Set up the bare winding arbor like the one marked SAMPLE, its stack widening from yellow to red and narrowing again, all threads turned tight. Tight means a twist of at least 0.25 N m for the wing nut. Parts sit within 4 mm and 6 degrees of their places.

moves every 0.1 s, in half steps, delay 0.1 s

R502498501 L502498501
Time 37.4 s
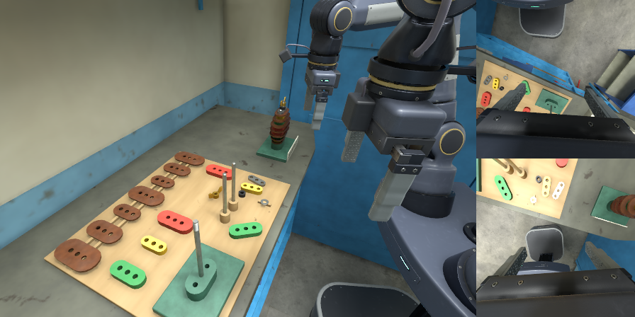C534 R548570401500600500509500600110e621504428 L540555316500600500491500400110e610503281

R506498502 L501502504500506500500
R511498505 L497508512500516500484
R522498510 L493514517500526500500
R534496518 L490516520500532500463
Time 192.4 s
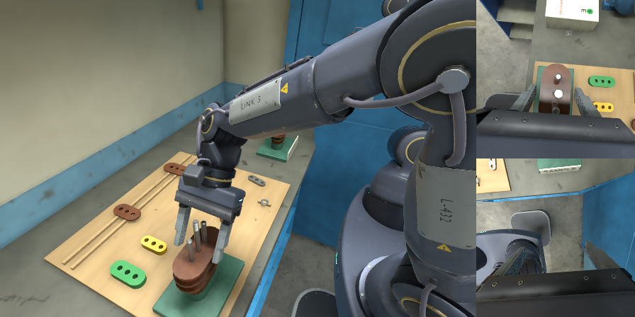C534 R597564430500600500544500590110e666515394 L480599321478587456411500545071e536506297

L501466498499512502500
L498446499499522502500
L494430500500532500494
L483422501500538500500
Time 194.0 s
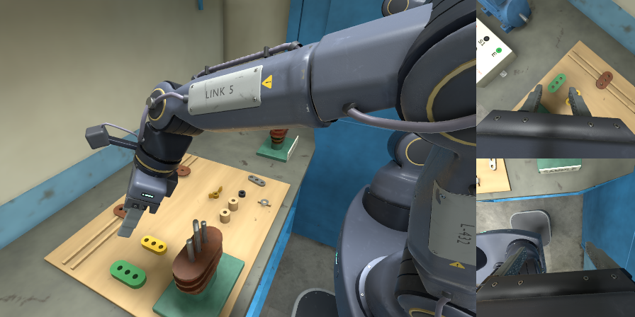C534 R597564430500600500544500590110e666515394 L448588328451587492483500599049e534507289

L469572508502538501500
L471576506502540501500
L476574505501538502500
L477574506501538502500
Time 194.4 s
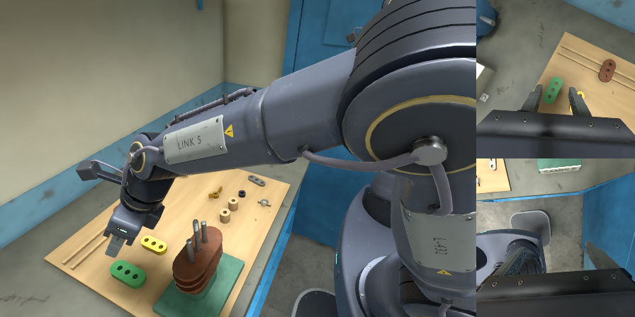C534 R597564430500600500544500590110e666515394 L440604330451587506512500599049e525513289

L482568505500538500500
L487552502500534500500
L491534502502528501500
L498516501502516501500
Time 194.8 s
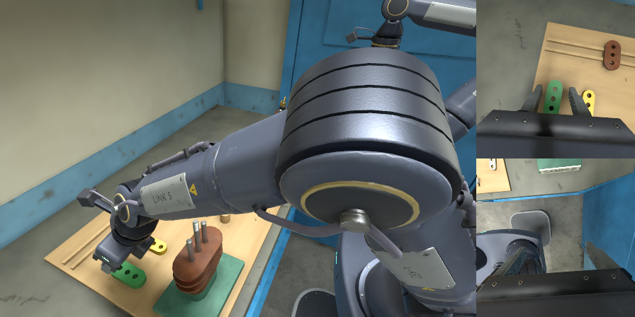C534 R597564430500600500544500590110e666515394 L436618331454587518538500593049e515521284

hold
hold
hold
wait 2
L502508499500502500500
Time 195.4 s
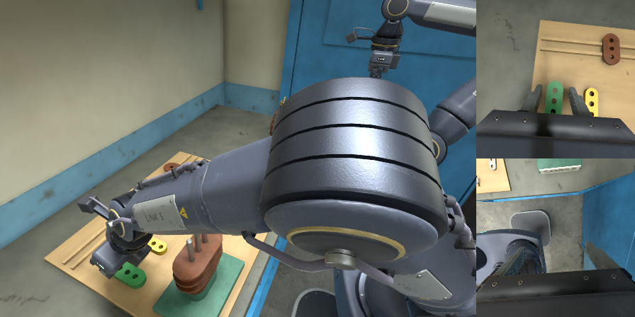C534 R597564430500600500544500590110e666515394 L435620331455587522544500590049e514523282

L502518499
L502528499
L502530499
L502526499
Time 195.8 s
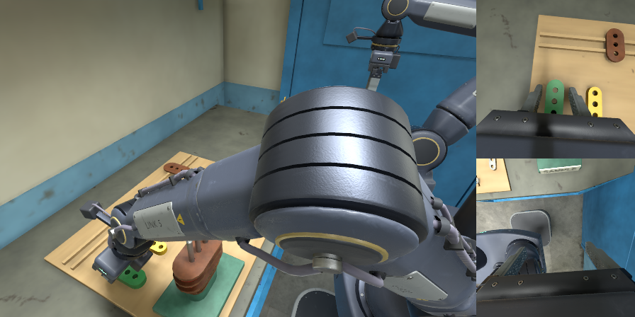C534 R597564430500600500544500590110e666515394 L436625331455587523545500589049e512525282

L502518501500500500476
L502510501
hold
hold
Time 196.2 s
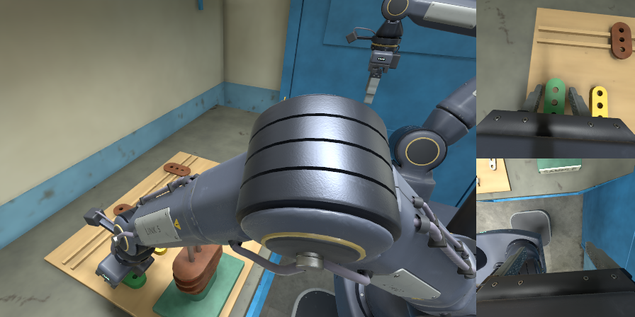C534 R597564430500600500544500590110e666515394 L435629331456587523545500589043e510526284

hold
L501498498
hold
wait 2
L502484499500496500500
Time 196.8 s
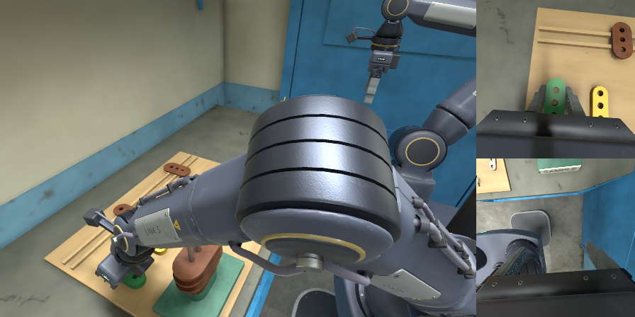C534 R597564430500600500544500590110e666515394 L435629331456587523545500589035e510526284

L505468497500490500500
L511450497500478500500
L518440497500468500500
L523434494498462499500
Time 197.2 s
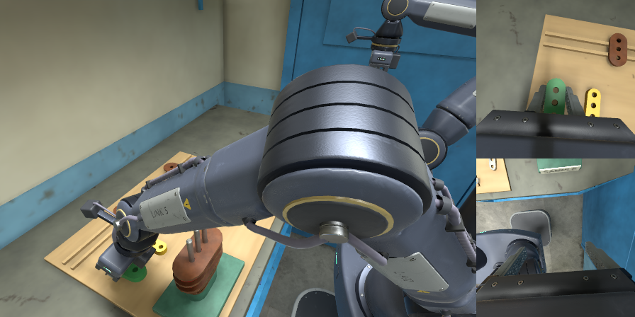C534 R597564430500600500544500590110e666515394 L437621331453587518535499594035e514522285

L526434491498460499500
L530438490500462500500
L530440490500462500500
L530440490500462500500
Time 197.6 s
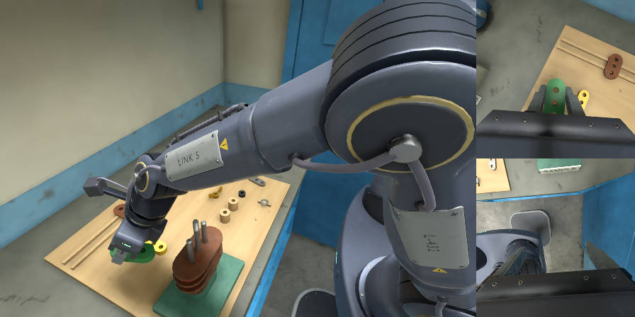C534 R597564430500600500544500590110e666515394 L442608329450587504506500600035e524513291

L532440489498462499500
L535440487498460499500
L534442489500462500500
L537444488500462500500
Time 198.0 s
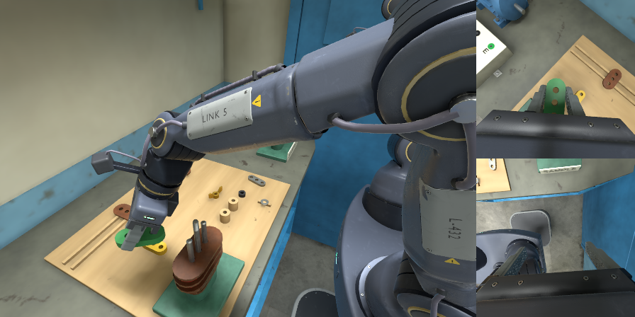C534 R597564430500600500544500590110e666515394 L449595327451587489478500597035e532508292

L539444488500462500500
L541444489500462500500
L541448487500462500500
L544450484498460499500
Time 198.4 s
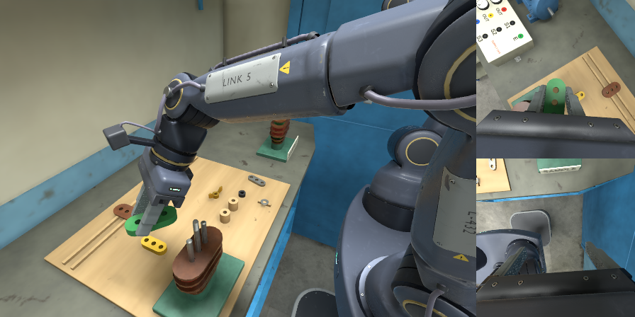C534 R597564430500600500544500590110e666515394 L457583324456587476452499588035e539505291

L547452482498460499500
L553458482500462500500
L555470482500462500500
L557490481501462498500
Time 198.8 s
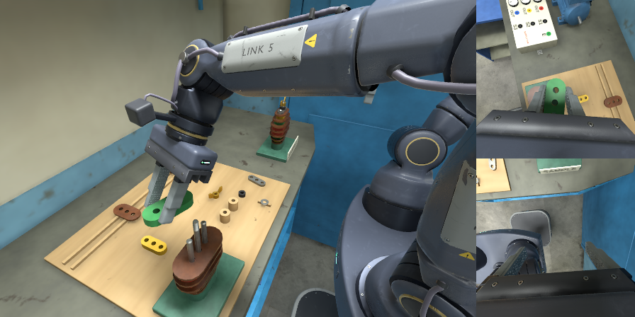C534 R597564430500600500544500590110e666515394 L468574321464586464429499570035e543503290

L556506481501462498500
L542516485498466499500
L526518491498472499500
L511512497
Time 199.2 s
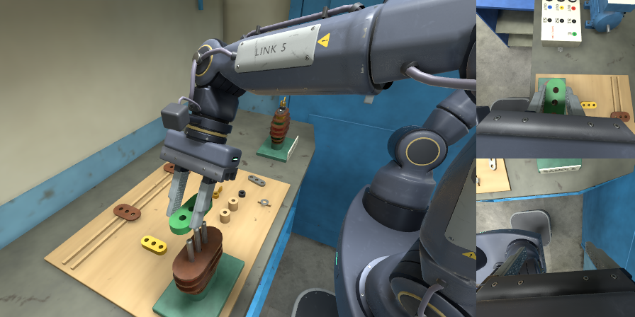C534 R597564430500600500544500590110e666515394 L478575318475586456413500549035e545503289

L504504499500494500500
hold
hold
L501502498
L499506498
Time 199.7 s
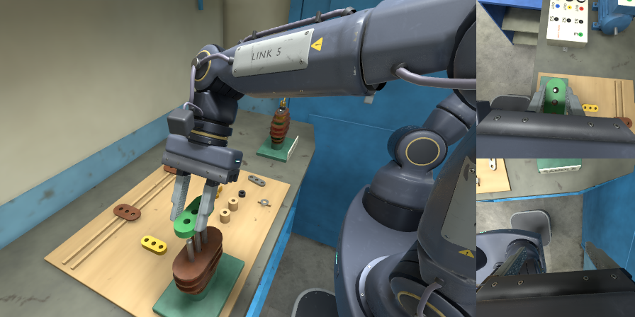C534 R597564430500600500544500590110e666515394 L479576318478586455410500545035e544503291

L499510498
L501512498502500499500
L502508499
hold
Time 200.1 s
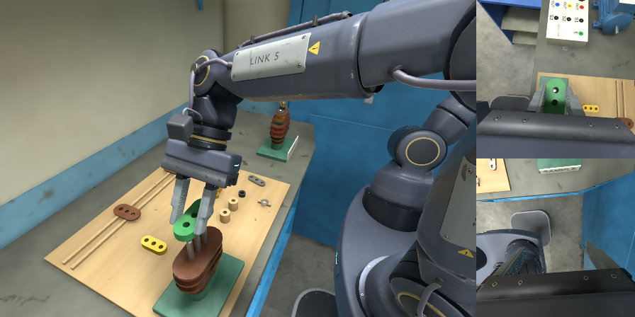C534 R597564430500600500544500590110e666515394 L478578317478587455410500545035e544503291

hold
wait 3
L500500500
hold
hold
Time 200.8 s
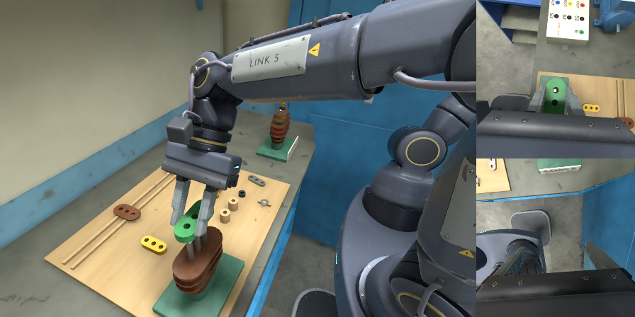C534 R597564430500600500544500590110e666515394 L478579318478587456411500545035e544503291

L502500499
hold
L501502498
L501512498
L501524498
L502530499
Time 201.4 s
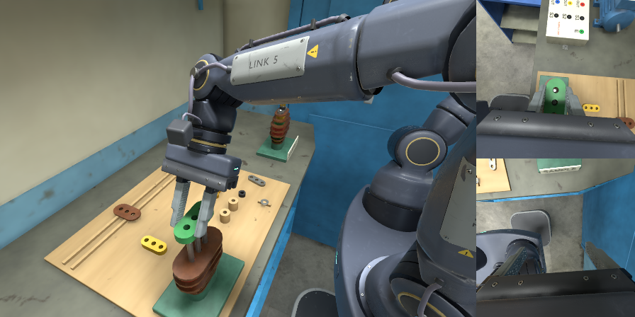C534 R597564430500600500544500590110e666515394 L478580317478587456410500545035e543503291

L502536499
L501552498499500502500
L501566498
L500556500
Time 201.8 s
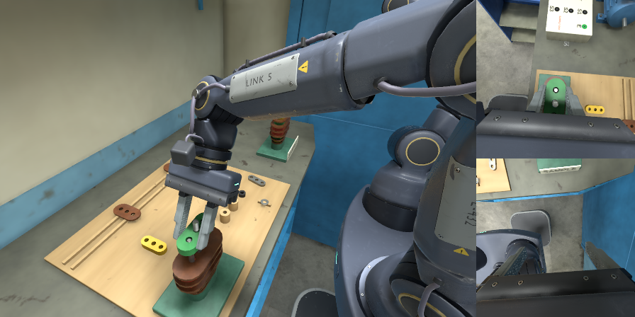C534 R597564430500600500544500590110e666515394 L478589317478587455411500545035e541504293

L502532501500500500514
L502514501
L501506498
hold
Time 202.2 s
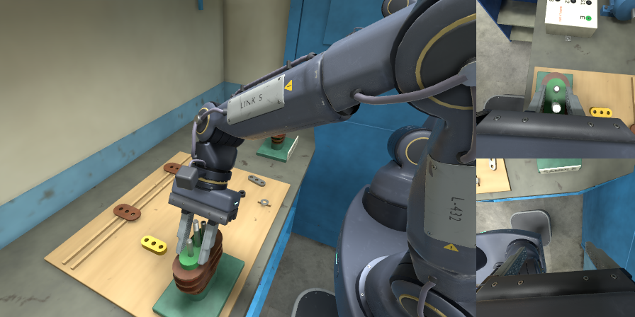C534 R597564430500600500544500590110e666515394 L478597318478586455410500544035e538505297

hold
hold
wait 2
L507486506500504500500
L510468515502508501500
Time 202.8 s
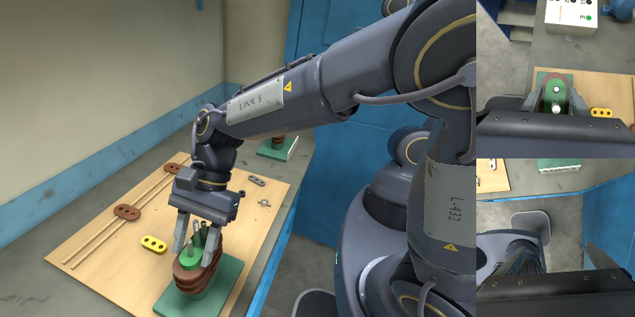C534 R597564430500600500544500590110e666515394 L478597317478586455411500545049e538505297

L514448531502516501500
L518434545500526500503
L518432561498532499500
L514440573500534500505
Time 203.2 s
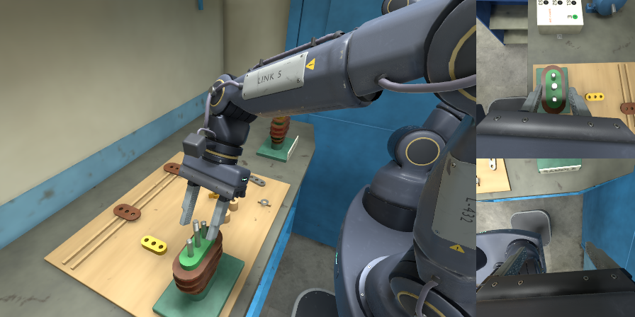C534 R597564430500600500544500590110e666515394 L481586325471587459418500558049e542503294

L509456584500532500500
L505474591500532500503
L497496597500532500500
L489510595500532500500
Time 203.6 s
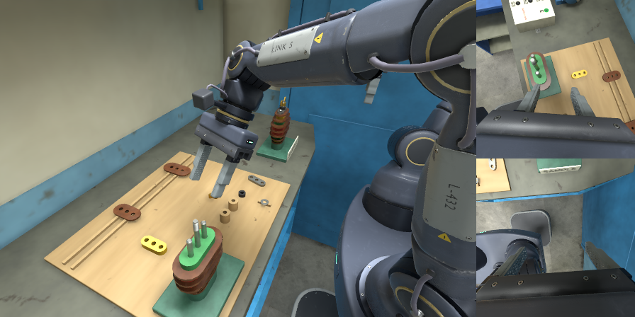C534 R597564430500600500544500590110e666515394 L483578344462587467435500576057e543503298

L484524591500532500500
L483534589502534501505
L480540586502534501500
L476544583502532501500
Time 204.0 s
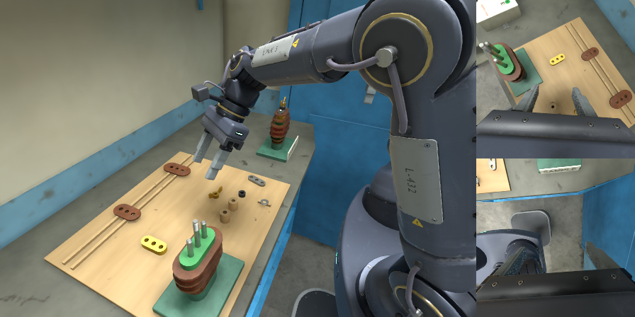C534 R597564430500600500544500590110e666515394 L479584364455587477455500589062e538506309

L472550582500532500500
L471552579500534500500
L470552577502534501500
L468552576502534501500
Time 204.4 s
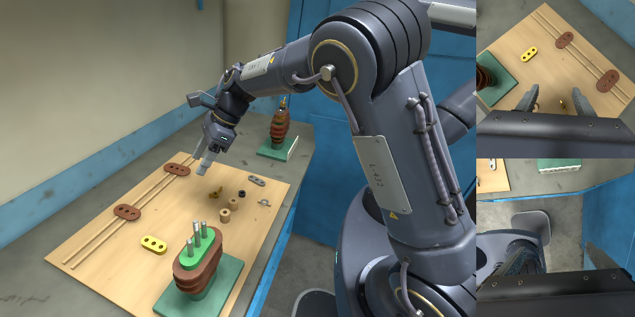C534 R597564430500600500544500590110e666515394 L473594382452587488478501598062e531512321

L464552575502534501500
L463550572502532501500
L460550574502532501500
L456550575502534501500
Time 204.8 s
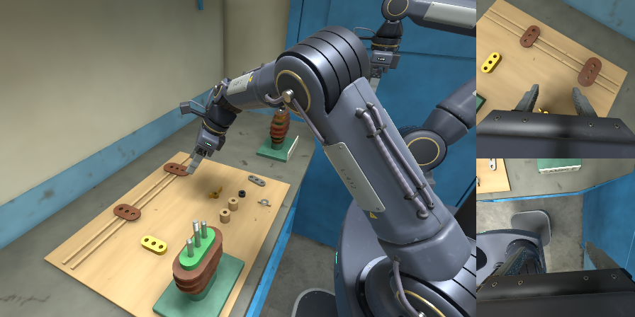C534 R597564430500600500544500590110e666515394 L465606399451587500502501600062e524522331

L454544574502534501500
L450540571501534502500
L452532567501532502500
L454524560502532501500
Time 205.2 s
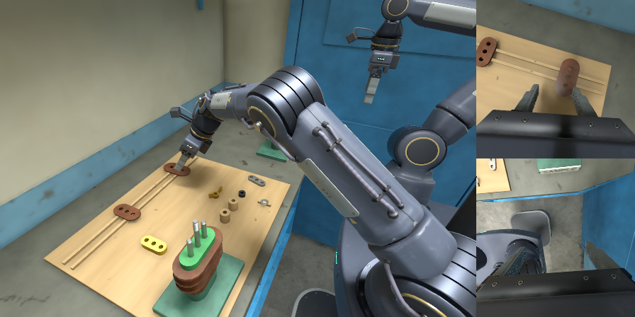C534 R597564430500600500544500590110e666515394 L455615415452587512527501596062e516536340

L462514545502530501500
L473504528502524501500
L487498511502514501500
hold
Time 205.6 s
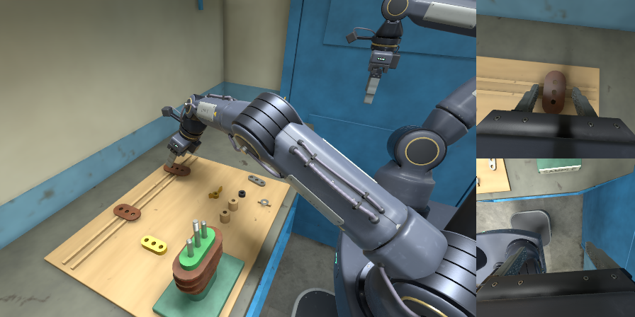C534 R597564430500600500544500590110e666515394 L448618424456587522545500590062e510547344

hold
hold
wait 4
L499506496
L499518496
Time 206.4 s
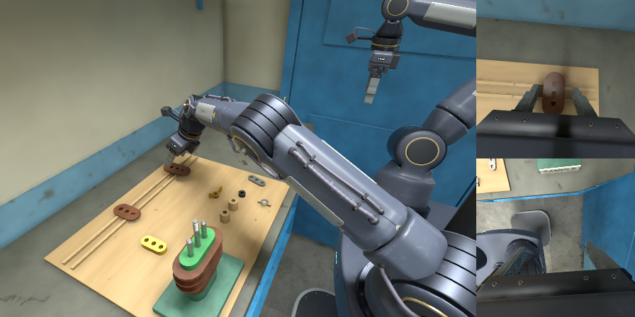C534 R597564430500600500544500590110e666515394 L448618424456587523545500589062e510548344

L501528496500498500500
L501530496
L501524498
L501518498500500500477
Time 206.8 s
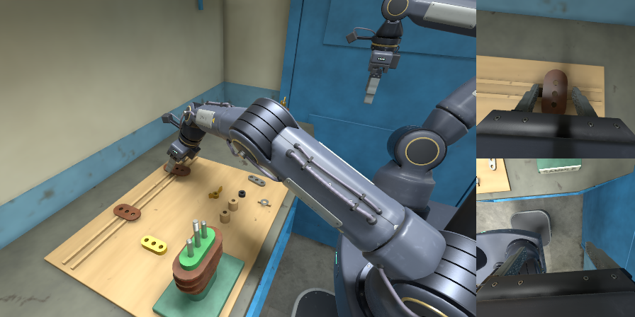C534 R597564430500600500544500590110e666515394 L448624423455587522545500589062e509550344

L501510498
L501504496
hold
hold
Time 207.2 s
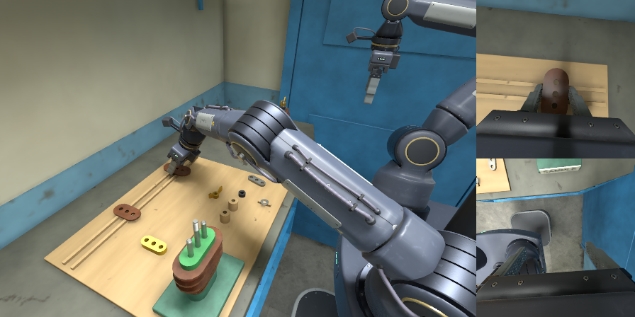C534 R597564430500600500544500590110e666515394 L448626423455587522545500589049e509551345

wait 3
L501488496502496501500
L503474490502490501500
L511454470500480500500
L517440449500470500500
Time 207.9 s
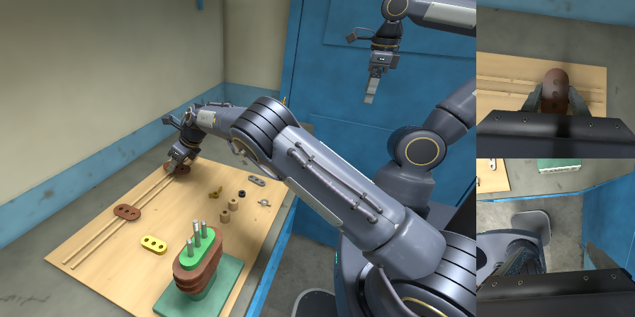C534 R597564430500600500544500590110e666515394 L448623422454587520540500592049e510549344

L521434433500466500500
L523434426500466500500
L525434422498466499500
L526434418498464499500
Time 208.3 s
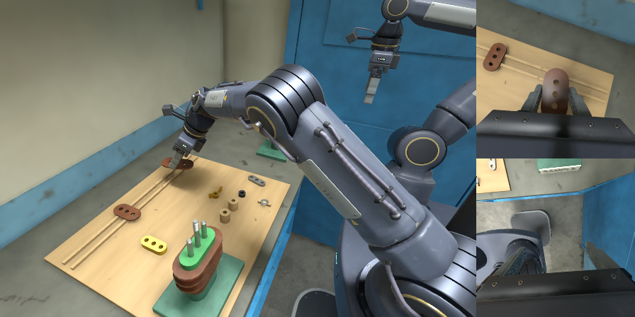C534 R597564430500600500544500590110e666515394 L453610408450586509517499599049e515535338

L526438418498464499500
L526438416500464500500
L526442416501464498500
L527442412499464498500
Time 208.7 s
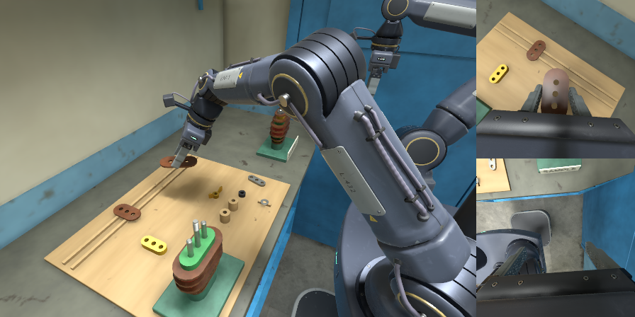C534 R597564430500600500544500590110e666515394 L458596391450586496490499600049e522522329

L527446412498464499500
L527448412498464499500
L527450412500464500500
L528452410500464500500
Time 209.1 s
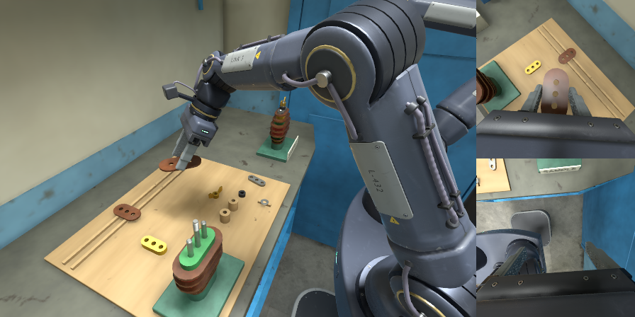C534 R597564430500600500544500590110e666515394 L464585373453586483465500594049e529513319

L529454406501464498500
L531458405499464498500
L531466405498466499500
L530472404498466499500
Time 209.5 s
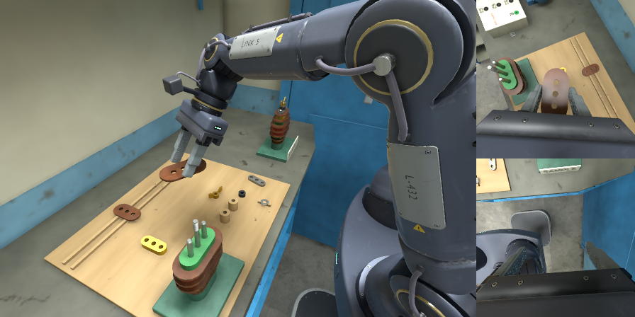C534 R597564430500600500544500590110e666515394 L470576353459587471441499581049e535507308

L530482403500464500500
L531490401500464500500
L530502404499464498500
L527514414499464498500
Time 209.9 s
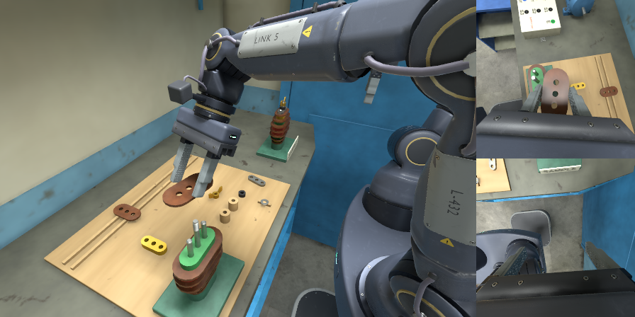C534 R597564430500600500544500590110e666515394 L476573332468587462423499563049e541504296

L520518439500468500500
L513514462500474500500
L507506483
L502502494500496500500
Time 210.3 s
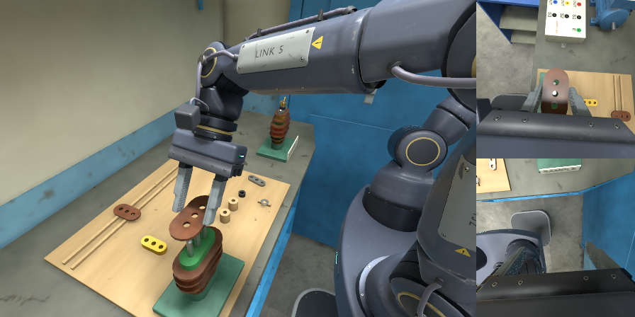C534 R597564430500600500544500590110e666515394 L480576321477587456411500545049e544503291

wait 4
L502498501
L502500501
L502500501
hold
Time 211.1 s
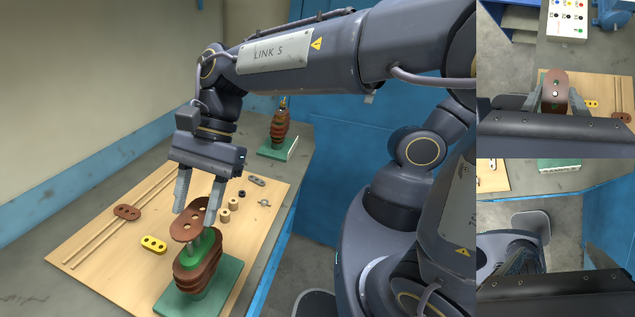C534 R597564430500600500544500590110e666515394 L480577321477587456411500545049e544503291

hold
L500500500
L500504500
L501510498
L501512498
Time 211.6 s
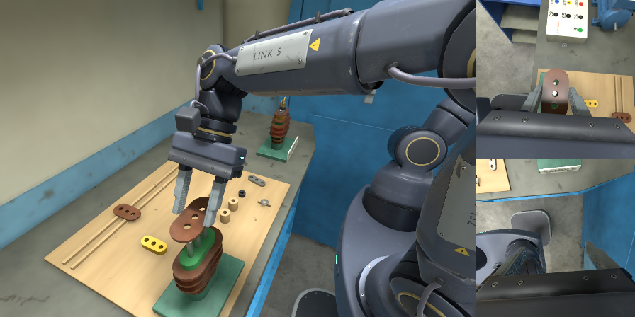C534 R597564430500600500544500590110e666515394 L480577321477587456411500545049e543503291

L501508498
hold
hold
hold
L502512499
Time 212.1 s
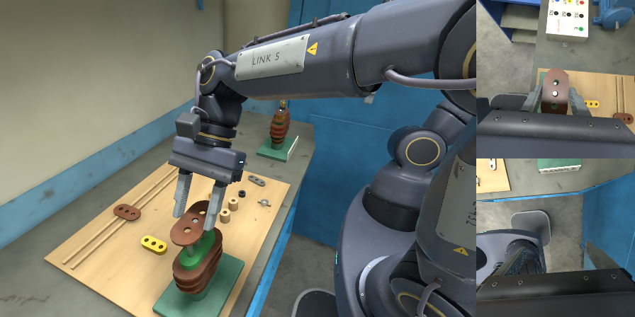C534 R597564430500600500544500590110e666515394 L480579321477587456411500545049e543503292

L502524499
L501532498
L500534500
L500540500500502500500
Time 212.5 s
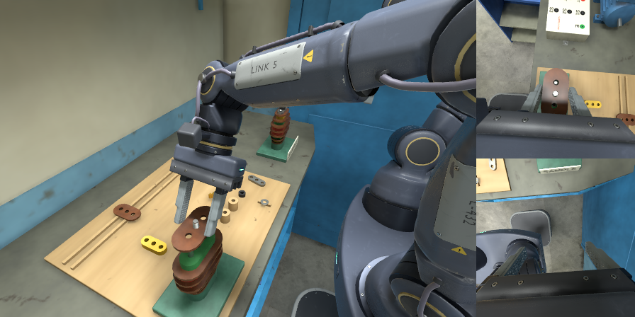C534 R597564430500600500544500590110e666515394 L480583321477587456411500545049e542504293

L502542499
L502536499
L501524498500500500514
L500514500
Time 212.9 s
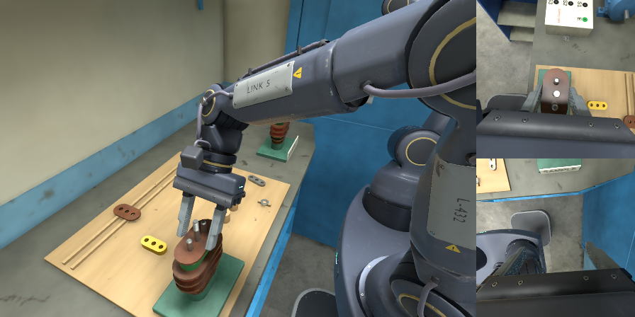C534 R597564430500600500544500590110e666515394 L480592321477587456411500546049e540504295

L502506501
hold
L501500498
hold
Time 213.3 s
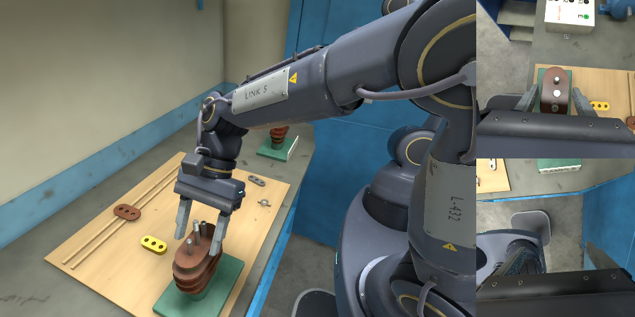C534 R597564430500600500544500590110e666515394 L480594321477587455411500546063e539505296

hold
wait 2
L505484506500502500500
L508468515501508498500
L512450524502520499500
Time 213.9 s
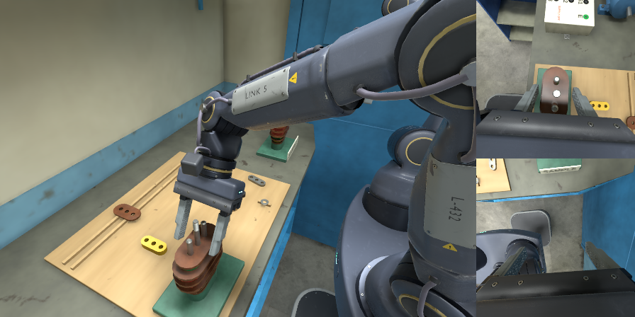C534 R597564430500600500544500590110e666515394 L480593321477587456411500546063e539505296

L512440531504532499494
L505434535503538497500
L493436538503538497489
L478446541503538497500
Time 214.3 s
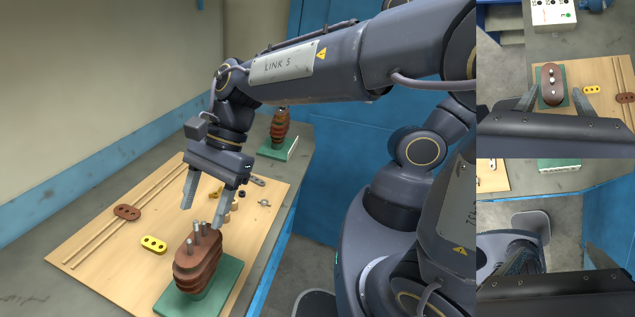C534 R598564430500600500544500590110e666515394 L482581328470588463423500564063e544503291

L461460541503538497492
L448488537503538497500
L441512531503538497495
L441534525503538497500
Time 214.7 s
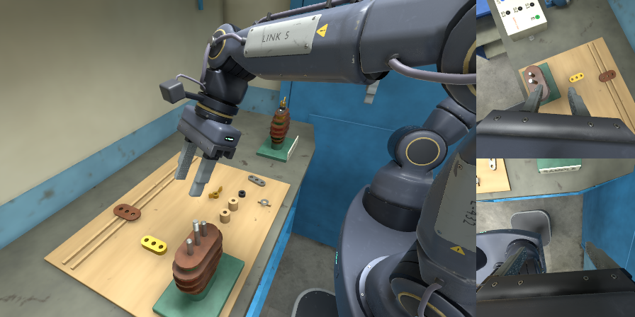C534 R597564430500600500544500590110e666515394 L474573337463589475444500583046e543503291

L446548520502538499500
L454554516502538499500
L459558513501538496500
L463564512501538496500
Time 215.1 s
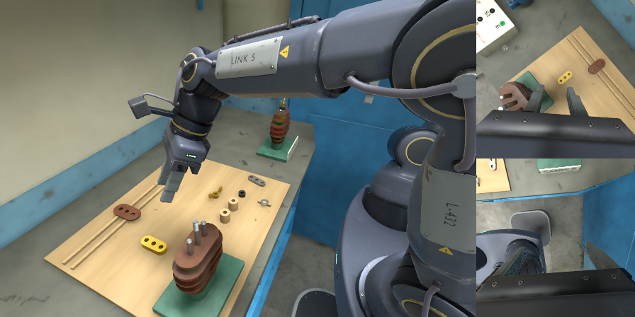C534 R597564430500600500544500590110e666515394 L462582342460591487470500595041e536506294

L466568511503538497500
L470568510503538497500
L474570511501540496500
L478572510499540496500
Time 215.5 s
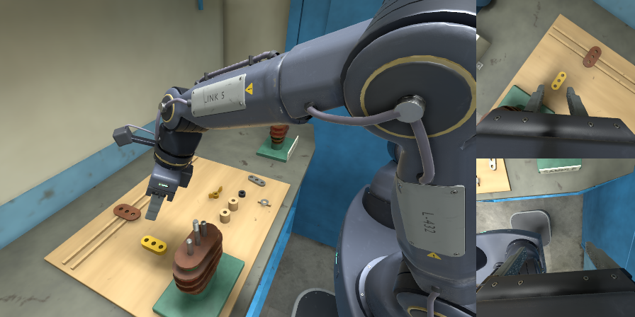C534 R597564430500600500544500590110e666515394 L454596344461592499497500600041e529510295

L481570509501538496500
L483570510501538496500
L485566508499538498500
L490554505499534498500
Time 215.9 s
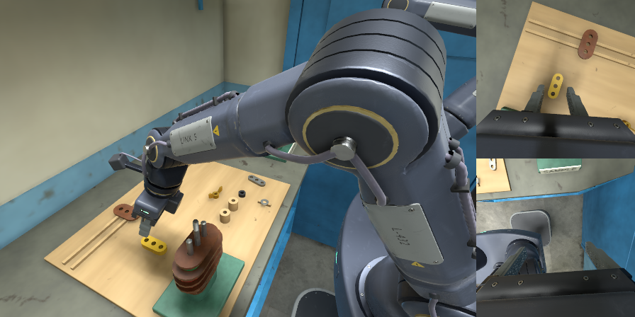C534 R597564430500600500544500590110e666515394 L450612347465593509526500597041e519517295

L494536505501526498500
L498516501501516498500
hold
hold
